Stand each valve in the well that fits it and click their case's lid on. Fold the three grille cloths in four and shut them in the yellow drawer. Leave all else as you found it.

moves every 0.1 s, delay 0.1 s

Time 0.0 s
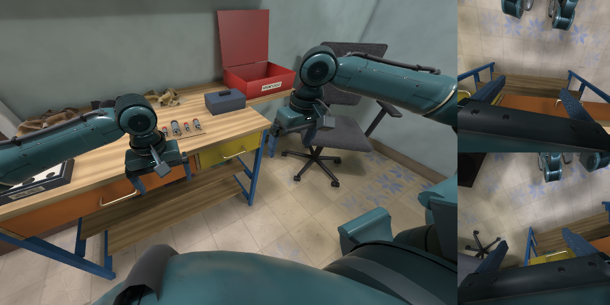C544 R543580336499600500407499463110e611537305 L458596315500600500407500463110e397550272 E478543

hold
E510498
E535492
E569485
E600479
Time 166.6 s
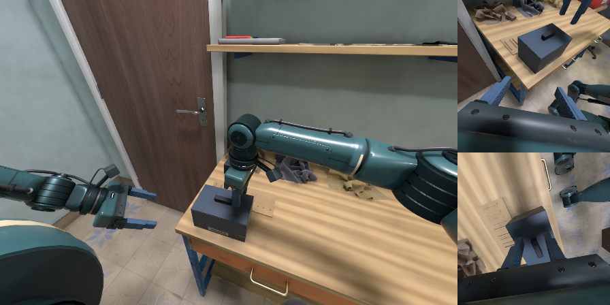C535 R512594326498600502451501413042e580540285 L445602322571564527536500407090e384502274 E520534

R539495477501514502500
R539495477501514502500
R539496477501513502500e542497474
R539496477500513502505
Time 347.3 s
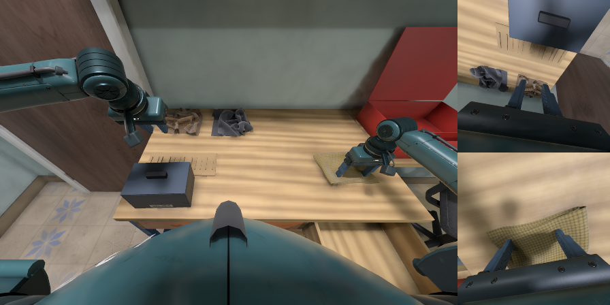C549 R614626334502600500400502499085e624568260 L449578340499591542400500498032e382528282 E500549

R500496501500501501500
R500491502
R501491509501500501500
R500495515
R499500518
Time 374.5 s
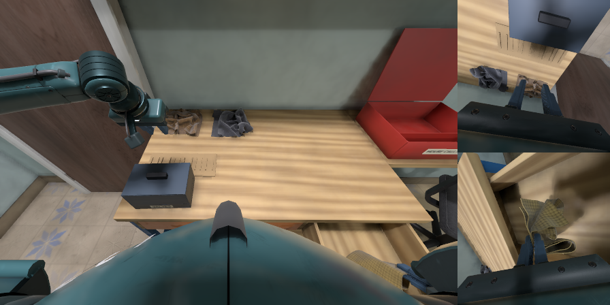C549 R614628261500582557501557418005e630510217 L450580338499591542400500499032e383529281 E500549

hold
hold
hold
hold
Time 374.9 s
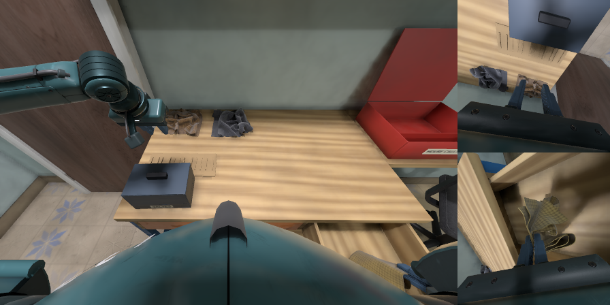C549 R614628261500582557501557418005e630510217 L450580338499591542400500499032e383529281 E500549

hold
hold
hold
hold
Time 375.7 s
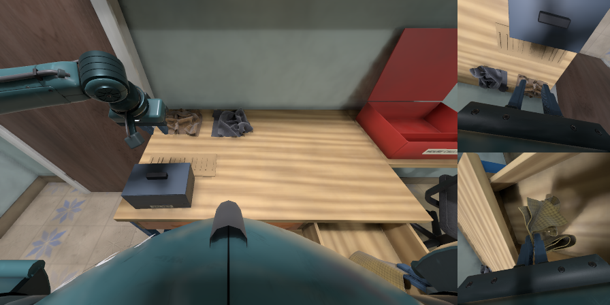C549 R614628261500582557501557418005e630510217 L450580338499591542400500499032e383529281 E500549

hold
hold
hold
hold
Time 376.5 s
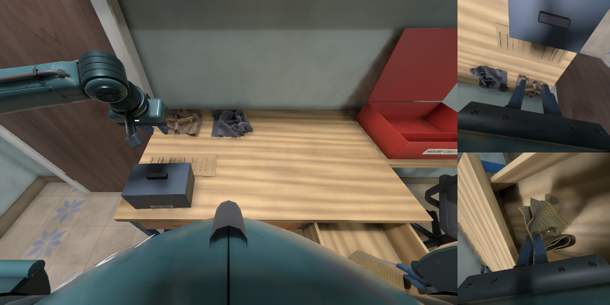C549 R614628261500582557501557418005e630510217 L450580338499591542400500499032e383529281 E500549

hold
R500499501498501500500
R501498503496501500500
R501495506492500500500
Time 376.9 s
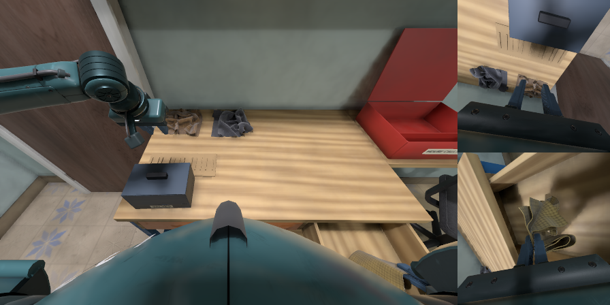C549 R614627261500584554500554416005e629509218 L450580338499591542400500499032e383529281 E500549

R500493508489500500500
R499492509487500500500
R500491509486500500500
R500492509486500500500
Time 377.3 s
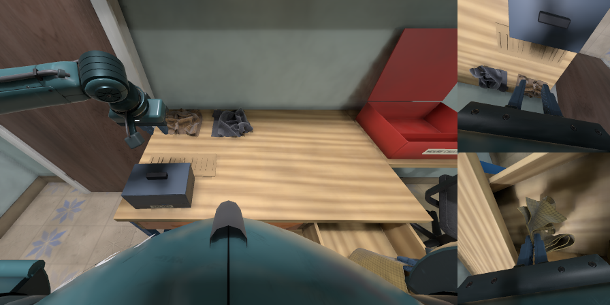C549 R614624265500593538500538407005e627501230 L450580338499591542400500499032e383529281 E500549

R501492510486500500500e485478556
R501494511486500500500e480481561
R500497512486500500500e476487559
R500499512485500500500
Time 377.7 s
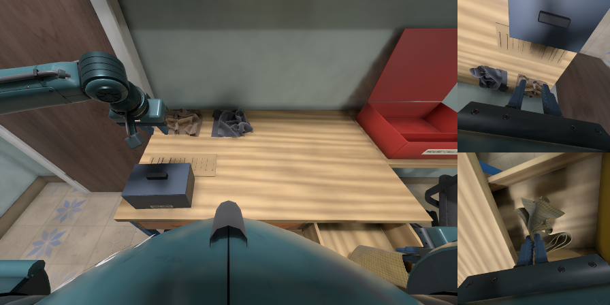C549 R614622270500598517500517402005e619493255 L450580338499591542400500498032e383529281 E500549

R500500512485500500500
R500500513486500500500
R500500512487500500500
R500499508490500500500
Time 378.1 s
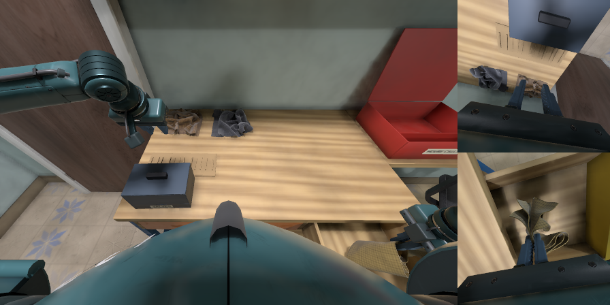C549 R612621278500600496501496400005e606491276 L449579340499591542400500498032e382528282 E500549

R500499505494500500500
Re500501502
hold
hold
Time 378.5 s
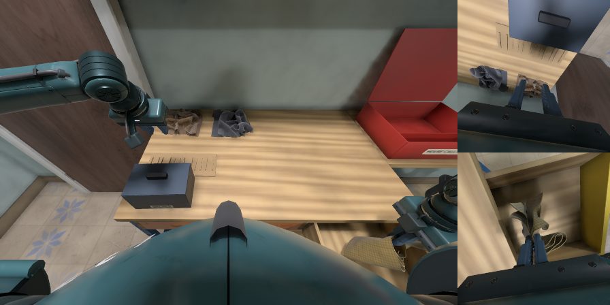C549 R614621277500600490500490400005e605492277 L450580338499591542400500499032e383529281 E500549

hold
hold
hold
hold
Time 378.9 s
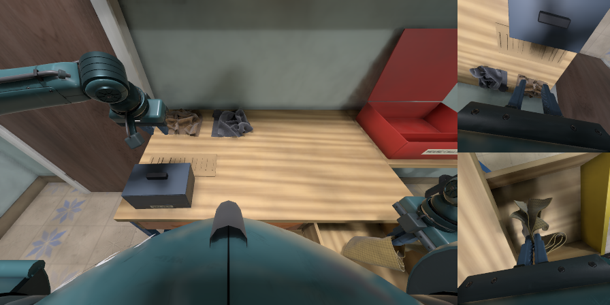C549 R614622277500600491500491400005e605492277 L450580338499591542400500499032e383529281 E500549

hold
hold
hold
hold
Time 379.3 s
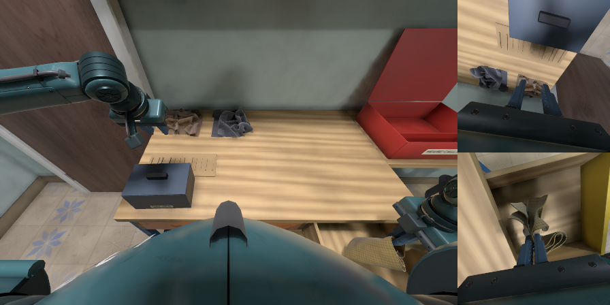C549 R614622277500600491500491400005e605492277 L450580338499591542400500499032e383529281 E500549

hold
hold
hold
hold
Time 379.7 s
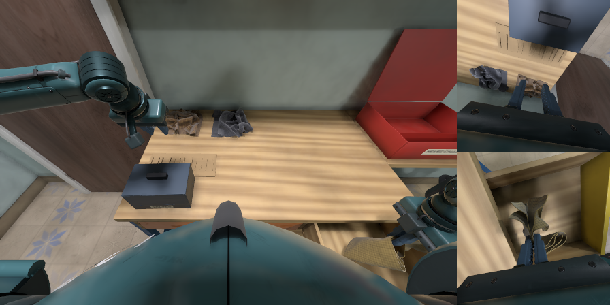C549 R614622277500600491500491400005e605492277 L450580338499591542400500499032e383529281 E500549

hold
hold
hold
hold
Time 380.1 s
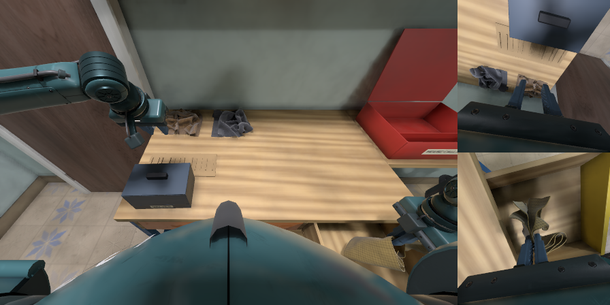C549 R614622277500600491500491400005e605492277 L450580338499591542400500499032e383529281 E500549

R501500497
R501500492
R501500487502500500500
R501500483503500500500
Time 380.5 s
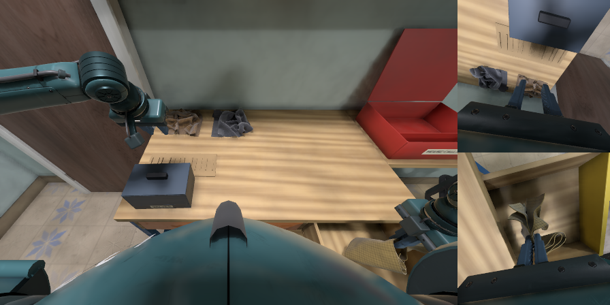C549 R614622274500600492500492400005e607492275 L450580338499591542400500499032e383529281 E500549

R501500481503500500500
R501500480502500500500
R501500480502500500500
R502500480503500500500
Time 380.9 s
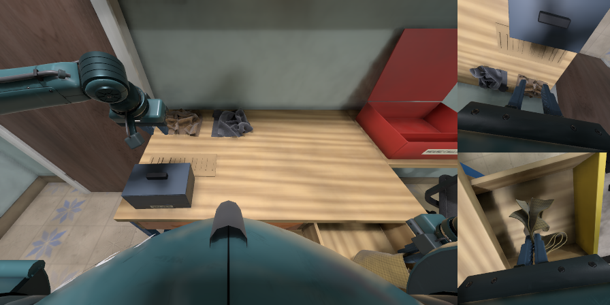C549 R615622265500600496500496400005e611492269 L450580338499591542400500499032e383529281 E500549

R501500480503500500500
R501500481503500500500e508501486
R501501481e507502488
R501501480e506503490
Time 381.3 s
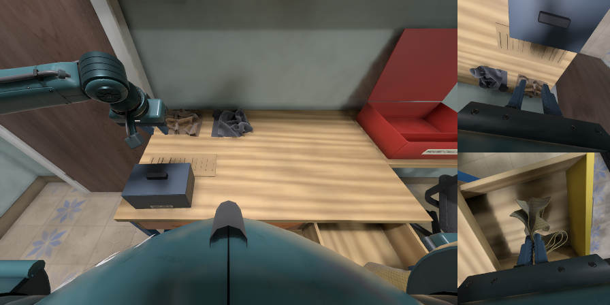C549 R616622257500600500500500400005e615492262 L450580338499591542400500499032e383529281 E500549

R500502479e506503492
R500502480500500500500e506504493
R500502480e507504492
R500502480e507504492
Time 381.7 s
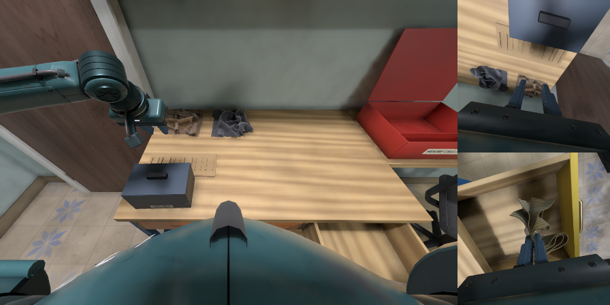C549 R616622248500600500500500400005e618493258 L450580338499591542400500499032e383529281 E500549

R500502480e506505492
R500502479e506505492
R500502480e506506492
R500504482e507507494
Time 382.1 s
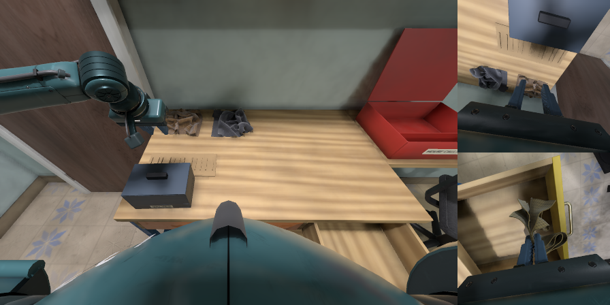C549 R616624239500600500500500400005e621495255 L450580338499591542400500499032e383529281 E500549

R500507490499500500500e506510501
R500511498498500500500e505514509
R500515504498500500500e505517515
R501517508498500500500
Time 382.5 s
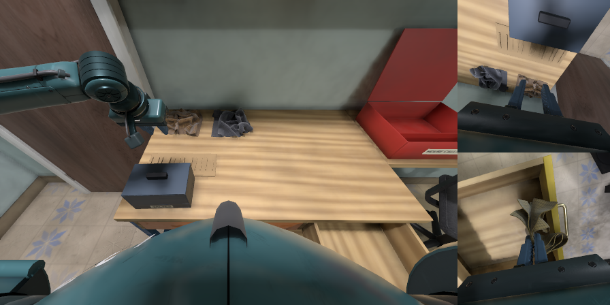C549 R616628237500600498500498400005e623501258 L450580338499591542400500499032e383529281 E500549

R501517510497500500500
R500516511497500500500
R500515511497500500500
R500515512496500500500
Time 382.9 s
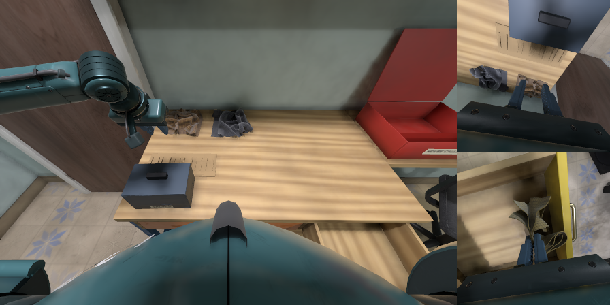C549 R616636242500600494500494400005e624509265 L450580338499591542400500499032e383529281 E500549

R500515512496500500500
R501515513496500500500
R501514513497500500500
R500514512497500500500
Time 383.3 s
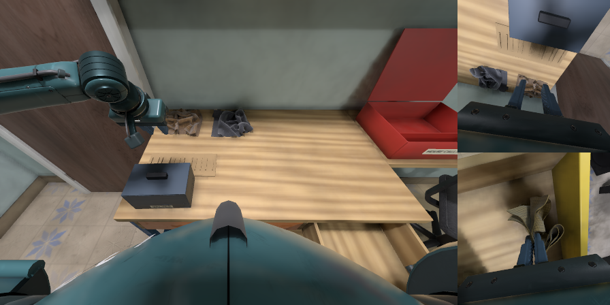C549 R616642247500599488500488401005e621516274 L450580338499591542400500499032e383529281 E500549

R500511509497500500500
R500507507
R499504503
R500501501
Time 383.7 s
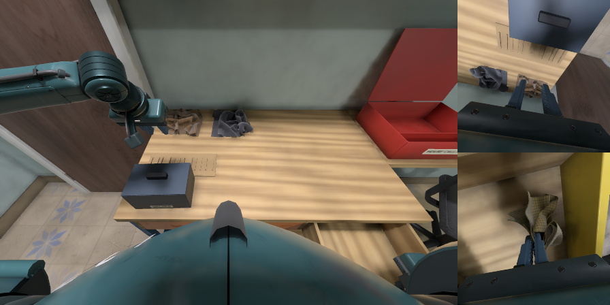C549 R616646250500599485500485401005e620519278 L450580338499591542400500499032e383529281 E500549

hold
hold
hold
hold
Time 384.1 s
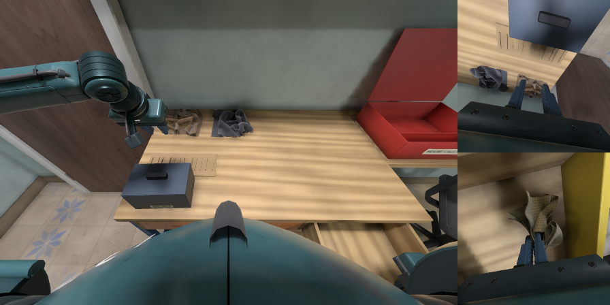C549 R616646250500599485500485401005e620519278 L450580338499591542400500499032e383529281 E500549

hold
hold
R500502502499500501500
R500504504497500502500
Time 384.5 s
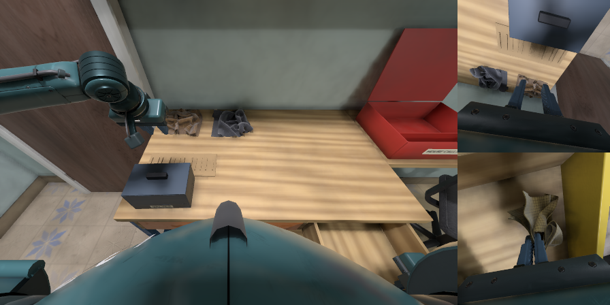C549 R616646251499599485500485401005e620519278 L450580338499591542400500499032e383529281 E500549

R500508507496499503500
R501510509495499504500
R500511510495500506500
R499511510495500506500e512509486
